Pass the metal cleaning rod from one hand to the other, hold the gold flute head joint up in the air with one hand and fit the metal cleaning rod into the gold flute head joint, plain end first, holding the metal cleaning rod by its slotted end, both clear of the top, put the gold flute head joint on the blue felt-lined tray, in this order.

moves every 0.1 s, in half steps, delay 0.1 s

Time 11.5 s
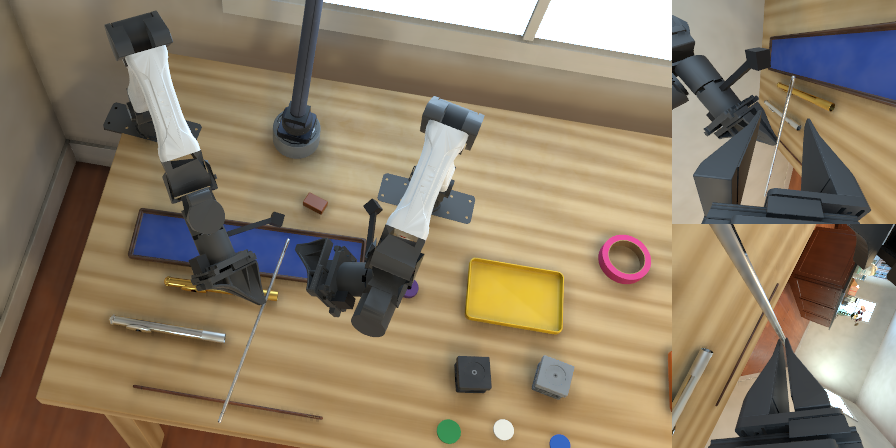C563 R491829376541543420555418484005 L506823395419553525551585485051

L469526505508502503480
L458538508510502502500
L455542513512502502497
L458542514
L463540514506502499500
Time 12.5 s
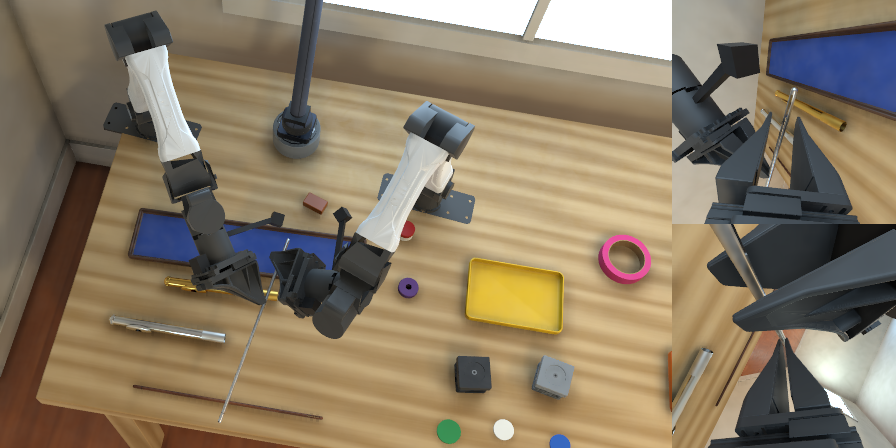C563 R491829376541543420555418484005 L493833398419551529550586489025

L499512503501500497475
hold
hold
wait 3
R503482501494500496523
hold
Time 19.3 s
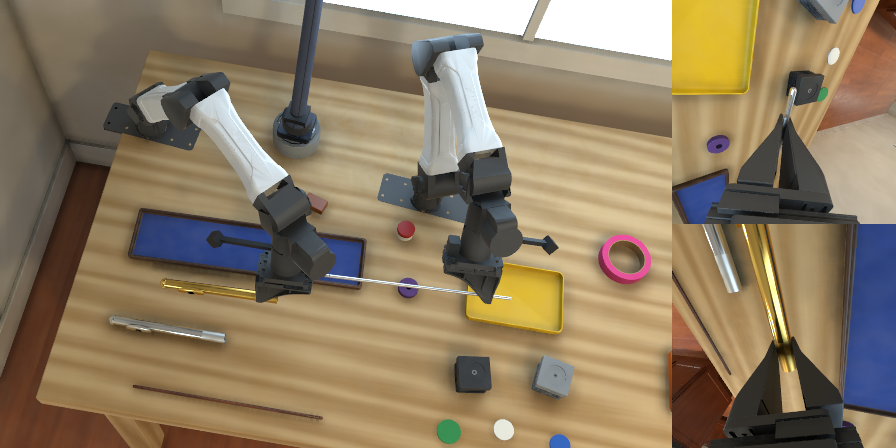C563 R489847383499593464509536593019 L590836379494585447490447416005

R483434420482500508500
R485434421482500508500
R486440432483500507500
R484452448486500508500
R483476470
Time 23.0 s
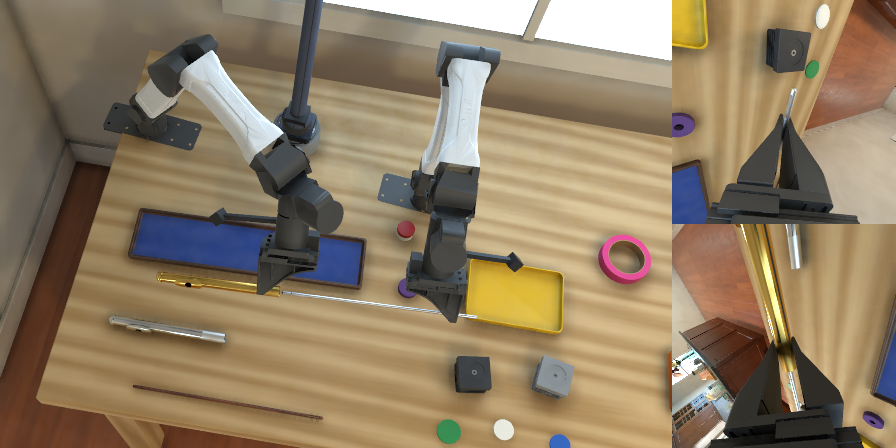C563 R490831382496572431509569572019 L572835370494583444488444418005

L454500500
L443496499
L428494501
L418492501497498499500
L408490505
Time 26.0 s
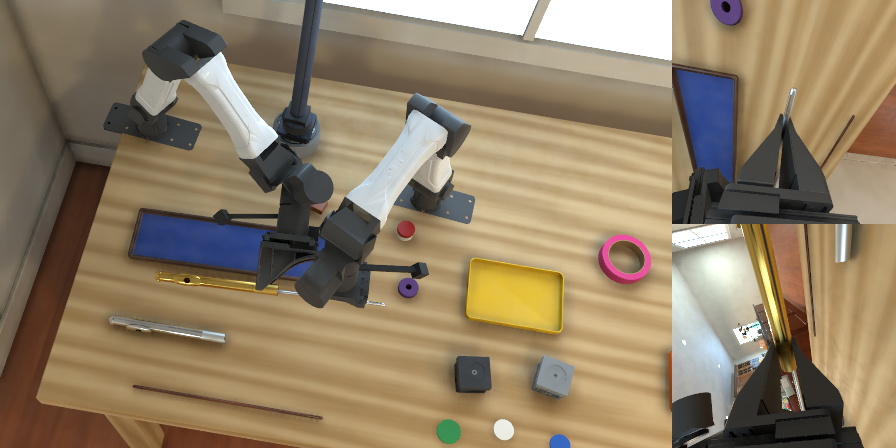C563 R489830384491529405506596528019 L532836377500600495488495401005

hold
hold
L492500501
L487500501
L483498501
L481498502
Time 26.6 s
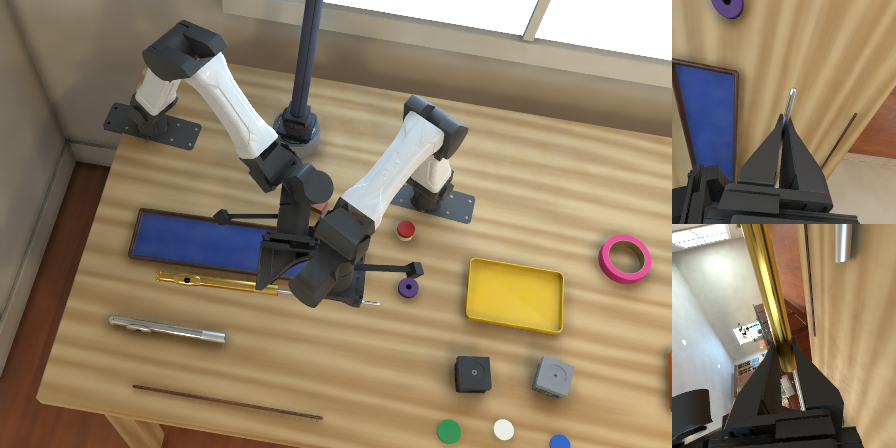C563 R489830384491529405506596528019 L530837378500600495488495401005

L479498502
L481500502499498498500
L482500499
L485500500
L484500498
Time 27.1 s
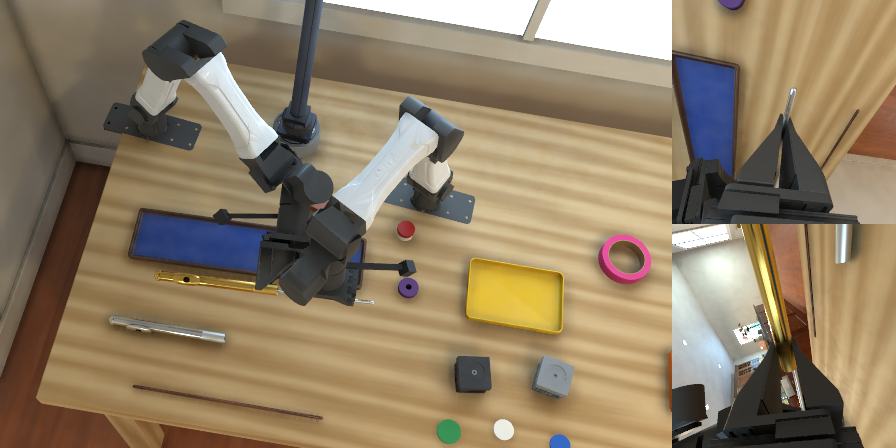C563 R489830384490529405506596528019 L527836378501600495488495401005

hold
hold
hold
L485504496498500501523
hold
hold
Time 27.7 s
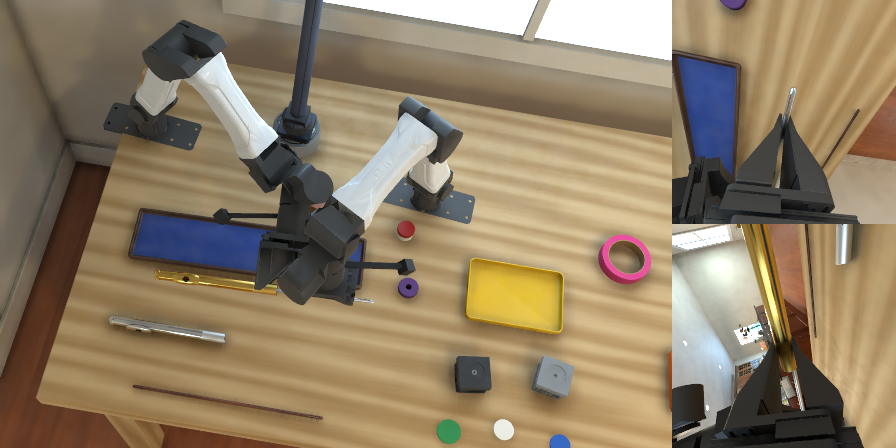C563 R489830384489529405506596528019 L527836378502600496488496401028

hold
L502492495498500501507
L523474492
L547458497494500502506
L563448494485498505500
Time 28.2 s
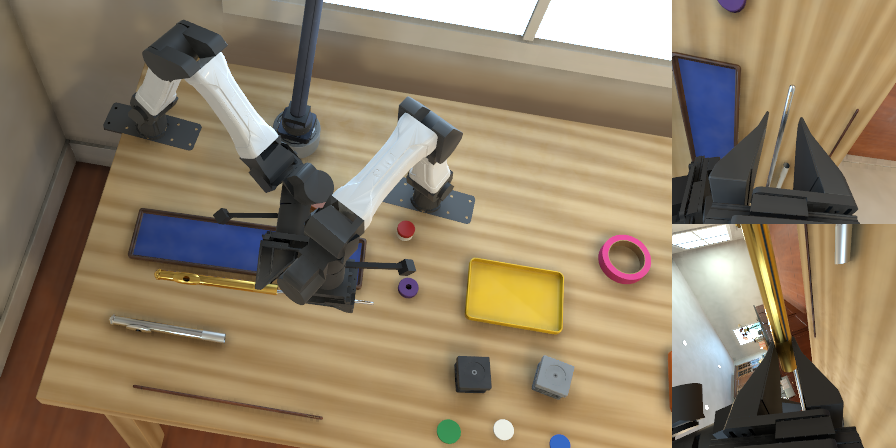C563 R489830384490529405506596528019 L529835378503600495488496401041

R498502505503500503500 L575448496474500505503
R497502514510498498500 L581462500467502504500
R496504526519498494500 L578474499462502503500
R496498537526498491500 L577478497460502504500
R496494541528498490500 L576478493458502503505
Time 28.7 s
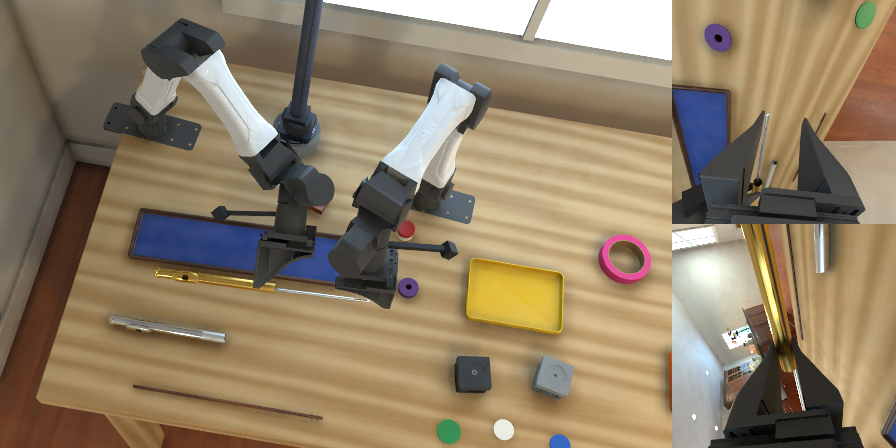C563 R487835388491542410506591541019 L546825377497595470488470405044

R495494539530498489500 L577478492458502503500
R493500538530498489500 L568480492460502504500
R491506539531500491500 L557484495467504505500
R489512540532500493500 L536490497478504505500
R489514540534500494500 L519498498488502503500
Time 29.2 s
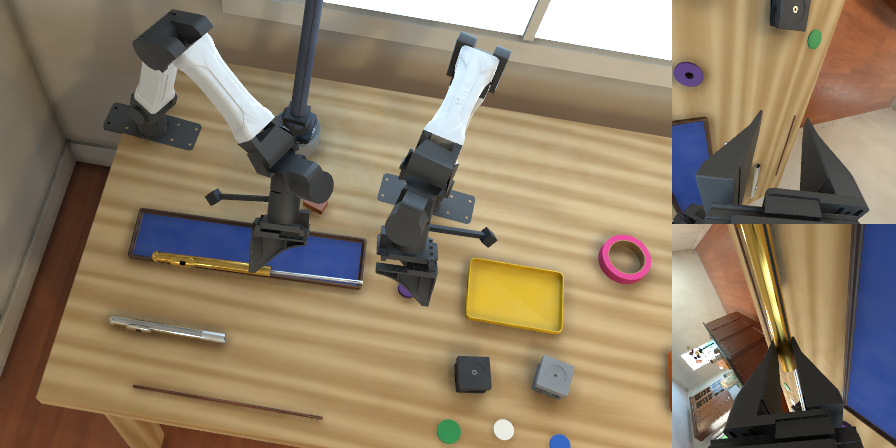C563 R485841397494564423509577563019 L560821375493584446488446417049

R489514540534500492500 L506500499
R488512538532500493500
R488516538533500495500
R487522541535500496500
R489526540535500496500
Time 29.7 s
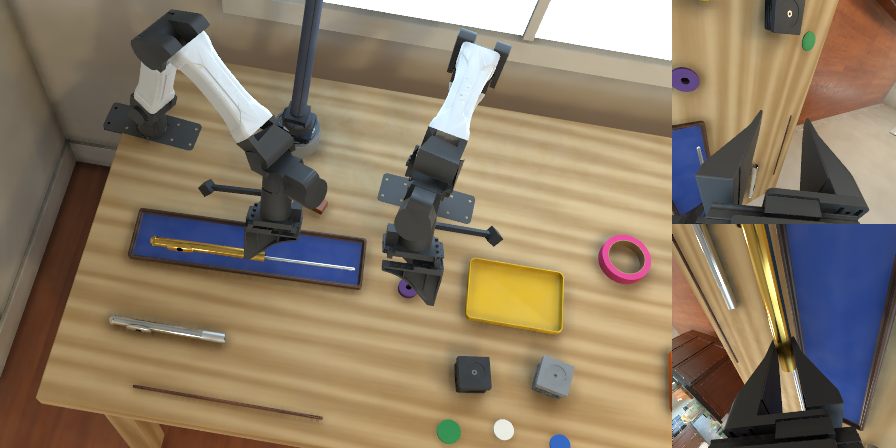C563 R483850409497586449510551585019 L561821375492582444488443418049

R490528537533500496500
R488532533530500500500
R487538530525500502500
R488540523519500503500
R492536512510500502500
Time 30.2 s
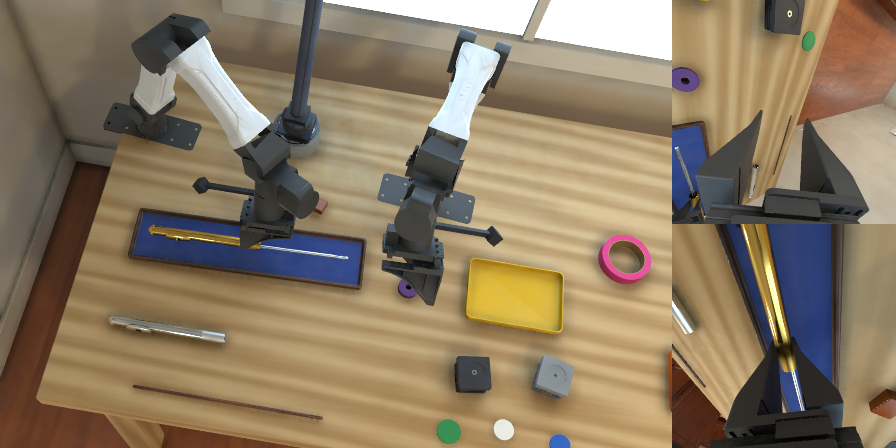C563 R481857416500595469510531594019 L561821375492582444488443418049

R492534506505500502500
R493530503
R492524501
R494516501501500502500
hold
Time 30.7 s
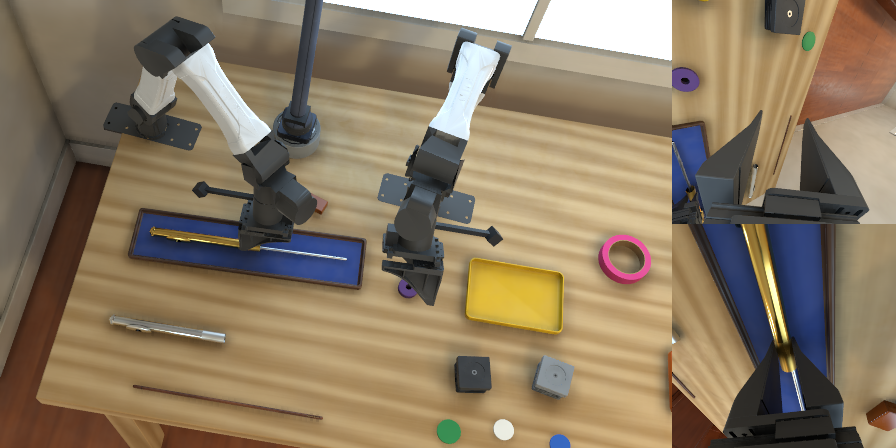C563 R481861417500595470510530595019 L561821375492582444488443418049

hold
R494514501501500502517
hold
hold
hold
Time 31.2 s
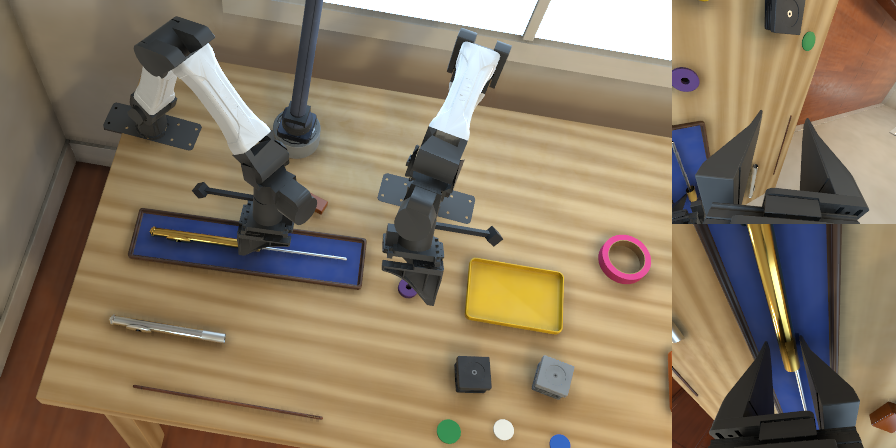C563 R481861416500595469510531594036 L561821375492582444488443418049

R496510506505500502504
R498488510503500501500
R498464516502498499504
R481438512493498494500
R467420505482496488500
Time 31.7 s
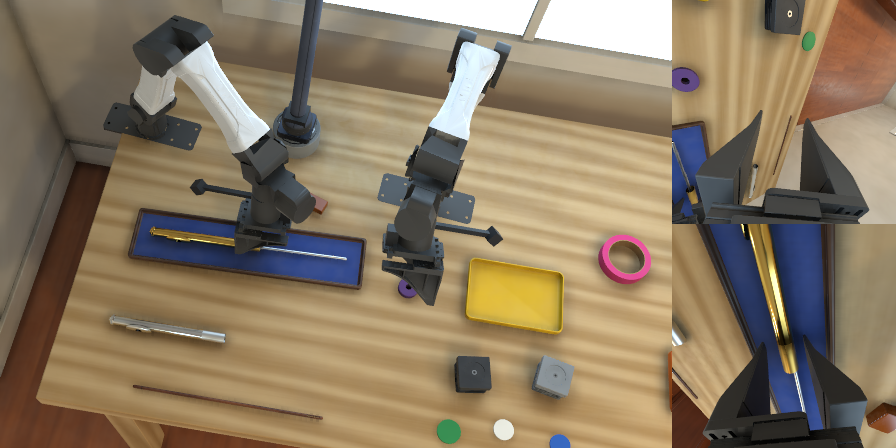C563 R478857418498595469509531595044 L561821375492582444488443418049

R445416500471492484500
R423428499467492484505
R410438500465490485500
R416444502467490484500
R428452501471488484500
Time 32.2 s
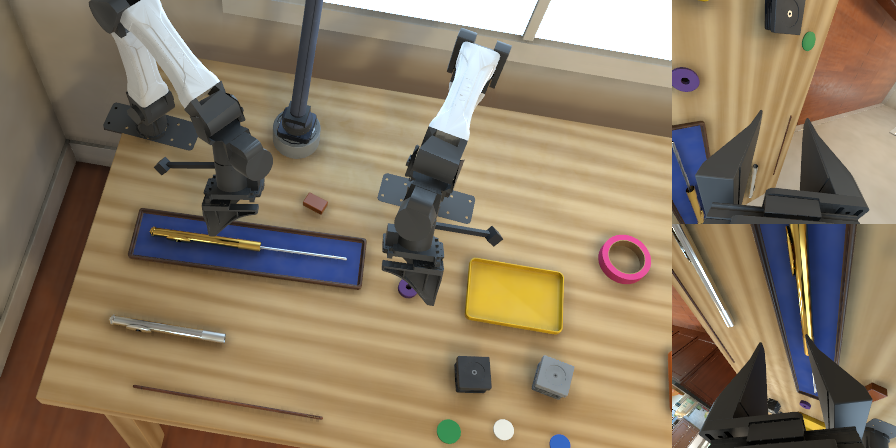C563 R465841418512585449509551586049 L561821375492582444488443418049

R445462498477490486500
R467478499485494491500
hold
hold
hold
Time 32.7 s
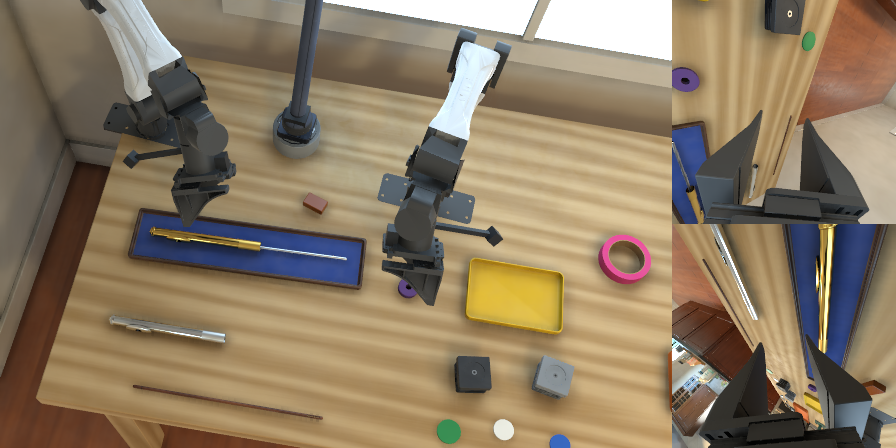C563 R456835418520576439509561579049 L561821375492582444488443418049

hold
hold
hold
hold
hold
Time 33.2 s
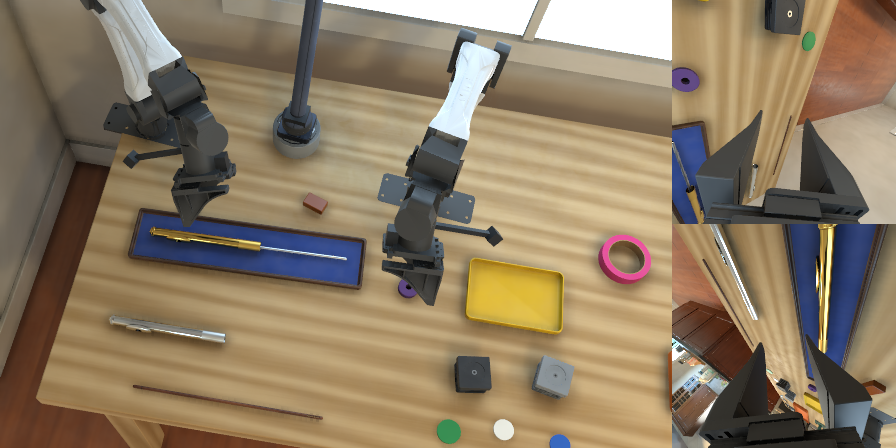C563 R456835418520576439510561579049 L561821375492582444488443418049

hold
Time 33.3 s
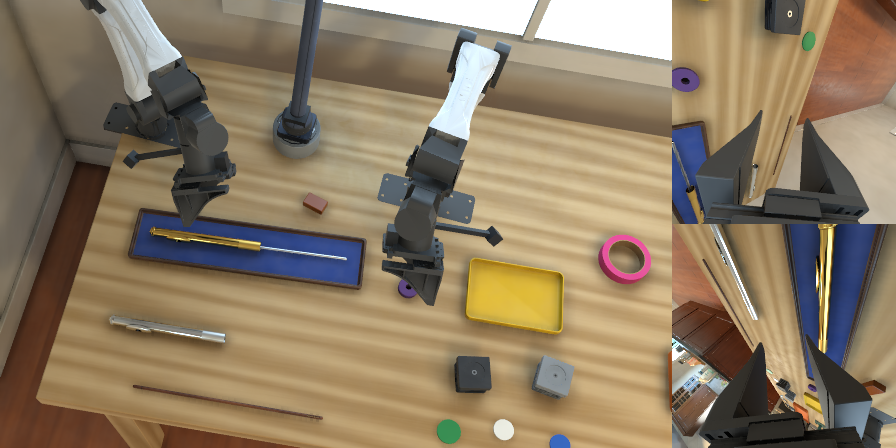C563 R456835418520576439510561579049 L561821375492582444488443418049

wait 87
L500500500
hold
hold
hold
hold
hold
hold
hold
hold
hold
hold
hold
hold
hold
hold
hold
hold
hold
hold
hold
hold
hold
hold
hold
hold
hold
hold
hold
hold
hold
hold
hold
hold
hold
hold
hold
hold
hold
hold
hold
hold
hold
hold
hold
hold
hold
hold
hold
hold
hold
hold
hold
hold
hold
hold
hold
hold
done
